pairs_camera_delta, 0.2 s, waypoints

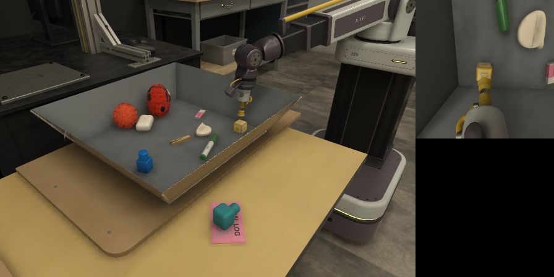R 111 -79 1005, -6 87 49, -93 -23 29, 40. Camera 519, -1 -85 -52

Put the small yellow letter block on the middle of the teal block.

position x=-2 y=+21 z=+12 rotation rx=+1.7 ry=+1.9 rz=-3.2 grip=-40
